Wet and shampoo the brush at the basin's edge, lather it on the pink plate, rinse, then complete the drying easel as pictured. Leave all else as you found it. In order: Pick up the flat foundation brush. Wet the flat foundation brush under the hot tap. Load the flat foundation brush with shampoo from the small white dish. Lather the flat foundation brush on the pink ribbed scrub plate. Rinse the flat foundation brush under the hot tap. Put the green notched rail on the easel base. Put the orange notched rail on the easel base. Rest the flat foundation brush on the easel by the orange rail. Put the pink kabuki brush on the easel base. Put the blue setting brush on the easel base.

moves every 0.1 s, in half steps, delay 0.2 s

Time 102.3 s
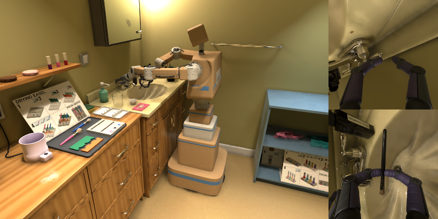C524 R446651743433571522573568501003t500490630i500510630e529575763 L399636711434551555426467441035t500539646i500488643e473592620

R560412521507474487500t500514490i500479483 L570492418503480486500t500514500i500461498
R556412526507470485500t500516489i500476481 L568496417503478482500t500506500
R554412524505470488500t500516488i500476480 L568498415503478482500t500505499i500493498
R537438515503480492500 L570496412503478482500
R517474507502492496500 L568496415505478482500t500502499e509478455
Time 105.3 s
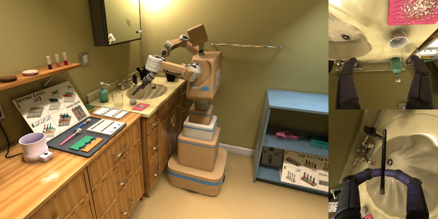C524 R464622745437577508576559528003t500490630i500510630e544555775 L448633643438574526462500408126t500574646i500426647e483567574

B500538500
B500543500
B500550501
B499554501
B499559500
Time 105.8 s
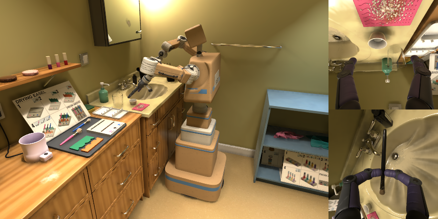C524 R457622727437577508576559528003t500490630i500510630e536555755 L440633625438574526462500408126t500574646i500426647e475567554

B500562500
B500565501
B500570501
B500571501
B499572501
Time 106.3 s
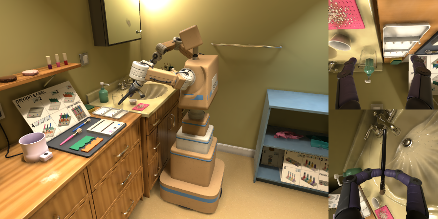C524 R444622695437577508576559528003t500490630i500510630e523555723 L428633593438574526462500408126t500574646i500426647e463567522

B499571501
B500571500
B500573500
B500571501
B499567501
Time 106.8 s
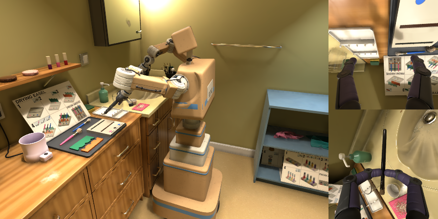C524 R430622658437577508575559528003t500490630i500510630e509555686 L414633556438574526462500408126t500574646i500426647e448567485

B499566500
B500561500
B500558501
B500553501
B500549500
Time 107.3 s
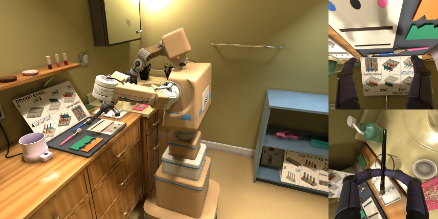C524 R417622624437577508575559528003t500490630i500510630e496555653 L401633522438574526462501407126t500574646i500426647e436567452

B500543500
B499538500
B499531500
B500525501
B500518501
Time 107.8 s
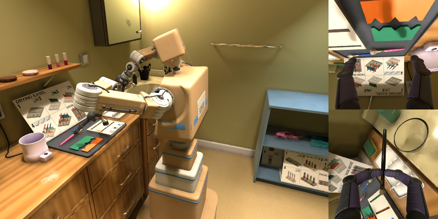C524 R408622601437577508575559528003t500490630i500510630e488555632 L392633499438574526462501407126t500574646i500426647e428567431

B500511500
hold
hold
hold
Lt500502499i500498499
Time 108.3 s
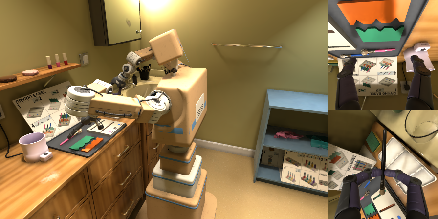C524 R406622595437577508575559528003t500490630i500510630e486555627 L390633493438574526462500407126t500574646i500426647e426567426

Lt500509495i500491495
Rt500508494i500488493 Lt500518488i500481489
Lt500523483i500475484
Lt500519485i500479486
hold
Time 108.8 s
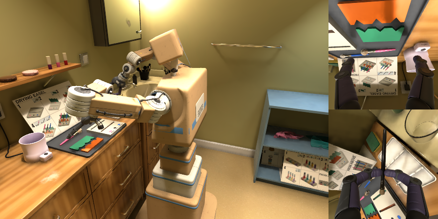C524 R406622595437577508575559528003t500490630i500510630e486555627 L390633493438574526462500407126t500587638i500415641e426567425

hold
Lt500501499i500498498
hold
R523496510502490496500 L502504506t500488510i500513508
R556496526507470489500 L501516512e491500517
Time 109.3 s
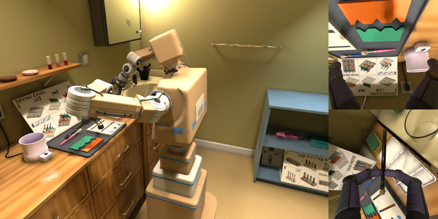C524 R406622595437577508575559528003t500490630i500510630e486555627 L390633493438574526462500407126t500602626i500398629e426567426

R579496538511456483500t500509494i500487491 L501524514t500488509i500513508e491498519
R587494541511452481500t500510493i500484490 L503528508t500487509i500510506
R587494541511452481500t500512491i500482487 L502524500t500488508i500513508
R585494540510452479500t500513490i500480485 L502512498t500494504i500508505
R585494538510450479500t500515489i500478483 Lt500496501i500511505
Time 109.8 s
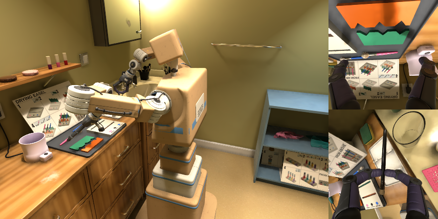C524 R423622603446584495568547556003t500490630i500510630e503555643 L390640495438574525462500407126t500585639i500413639e424569429

R585496538510450479500t500516488i500476481 Lt500499501i500502502
R585496540510452479500 Li500502502
R587494539510452479500
R568494529509460483500 Lt500495502i500510503
R537496515505478490500e512490499 Lt500498501i500501500
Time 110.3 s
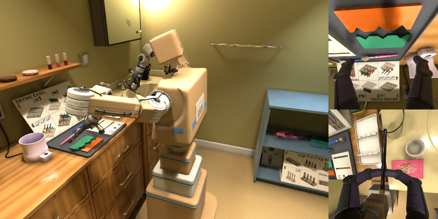C524 R446621613466593484542530586003t500490630i500510630e519557651 L390641495438574525462500407126t500580643i500422644e424569429

R514498505
Rt500515489i500477483
Rt500511492i500482488 Lt500501500
Rt500508495i500487492
Ri500488492 Li500499500
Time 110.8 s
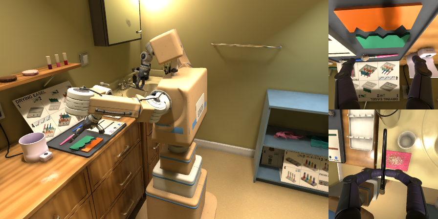C524 R453621616474595482531525592003t500490630i500510630e521555651 L390641495438574525462500407126t500578644i500424645e424569429

hold
hold
R500498496 L502498496
R500498494
hold
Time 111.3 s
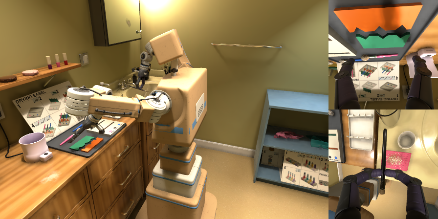C524 R453621616474595482531525592003t500490630i500510630e521555651 L390641495438574525462500407126t500578644i500422645e424569428

hold
hold
L502514500
L500532502
L500538502
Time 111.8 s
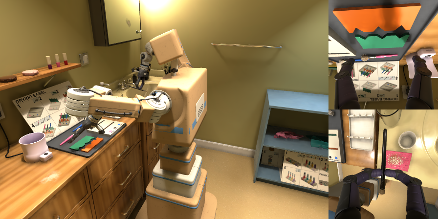C524 R453621615474595482531525592003t500490630i500510630e520555651 L390641494438574526462500407126t500578644i500423645e424570428

L500534500
L502528500
L504522500
L504516500
L502514500
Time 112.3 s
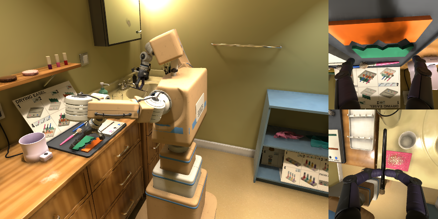C524 R453621615474595482531525592003t500490630i500510630e520555651 L389651495438574525462500407126t500578644i500423645e422577429

L502512500
L502508500
hold
L502502498500502500500
hold
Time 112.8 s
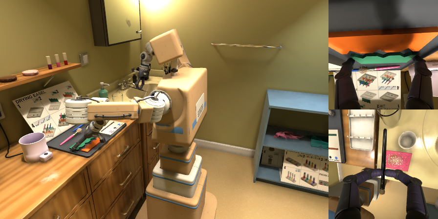C524 R453621616474595482531525592003t500490630i500510630e520555651 L389654495438574525462500407126t500579644i500422645e421579430

Lt500499500
Lt500492502i500505502
hold
Lt500493502
hold
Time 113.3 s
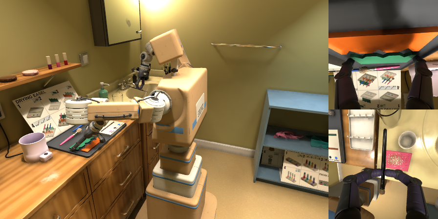C524 R453621616474595482531525592003t500490630i500510630e520555651 L389654495438574525462500407126t500578644i500422644e422579429

hold
hold
Lt500497502i500504501
Lt500492504i500511504
Lt500488505i500517506
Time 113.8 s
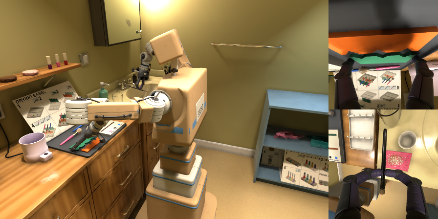C524 R453621615474595482531525592003t500490630i500510630e520555651 L389654495438574525462500408126t500577644i500422644e422579429

L504502500t500487505i500518506
hold
Lt500488504i500516505
hold
Lt500488503i500516505
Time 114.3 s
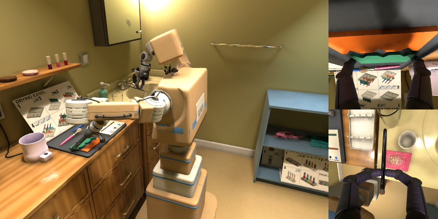C524 R453621616474595482531525592003t500490630i500510630e520555651 L389654495438574526462500408126t500574646i500427646e422579429

hold
L502504498
L502498498
L502488500
L502472500
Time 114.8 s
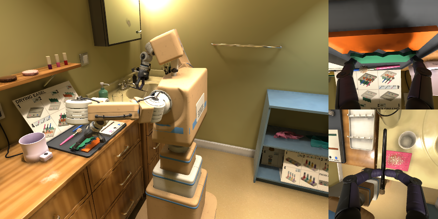C524 R453621616474595482531525592003t500490630i500510630e520555651 L389654495438574526462500408126t500573646i500428647e422579429

L504456500
L504442502496502502500e507454510
L503432508490508503500e509444513
L503434518479522508500e510438523
L504440526467536515500e509436539
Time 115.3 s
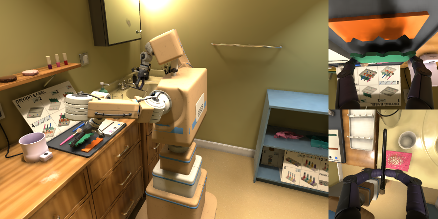C524 R453621615474595482531525592003t500490630i500510630e520555651 L389644495438574525460498408126t500572646i500428647e424569430

L505450534457546517500e508440552
L505462538453550518500e508446558
L507476540449554520500e505458562
L507488538451552520500e498476558
L507496538451552520500e496486556
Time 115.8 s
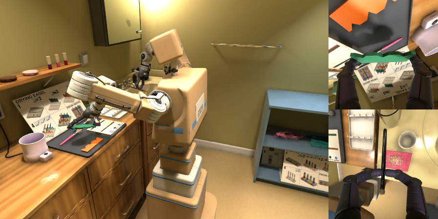C524 R453621616474595482531525592003t500490630i500510630e520555651 L390631504437574523432462437126t500572646i500428647e426554443

L507498538453552520500e498492554
L507498538451554520500e500494552
L507498538451554520500e500494550
L507498538451554520500e502496550
L505498536453552520500e504496546
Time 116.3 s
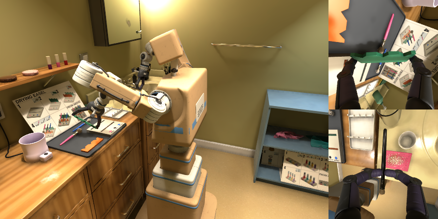C524 R453621616474595482531525592003t500490630i500510630e520555651 L391630514434572521426433500126t500572646i500428647e426550458

L505498536453552520500
L507496538451554520500
L507496536451552520500
L507498536451554520500
L507498536453552520500
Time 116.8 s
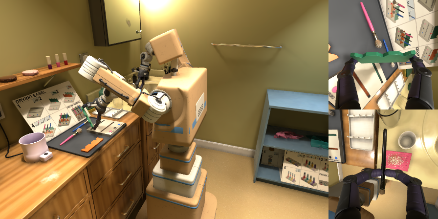C524 R453621616474595482531525592003t500490630i500510630e520555651 L392630525432570522455437563126t500572646i500428647e428549471

L505498536451554520500
L505496536451554520500
L507498536453554520500e514496529
L507500534455552519500e508504527
L504504530457546517500e500512522
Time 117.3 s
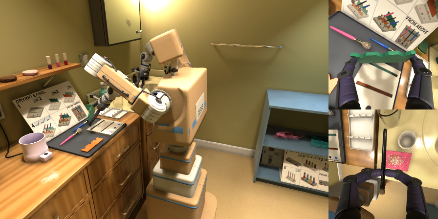C524 R453621616474595482531525592003t500490630i500510630e520555651 L393630536431568525506471596126t500572646i500428647e431548480

L504516520471532512500
L503532508486516505500
L502534502496506502500
L502530498
L502524496
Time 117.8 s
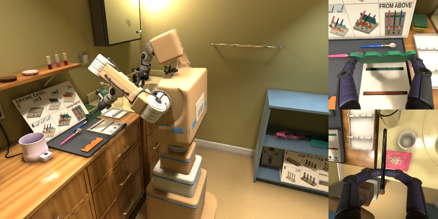C524 R453621616474595482531525592003t500490630i500510630e520555651 L394636542431568526536500593126t500572646i500428647e431553486

L504520498
L504510498
L502502498500502500500
hold
L502498496500500500500
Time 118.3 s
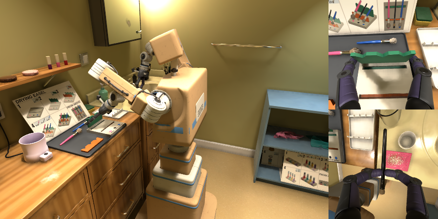C524 R453621616474595482531525592003t500490630i500510630e520555651 L394641542431567527536500593126t500572646i500428647e429556487

hold
L502498498
hold
hold
hold
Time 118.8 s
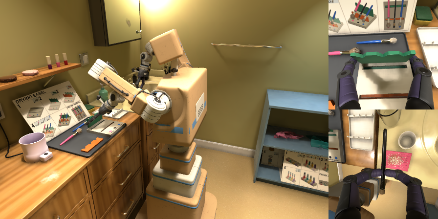C524 R453621616474595482531525592003t500490630i500510630e520555651 L394642542431568527537500593126t500572646i500428647e429556487

hold
hold
L502496496
hold
hold
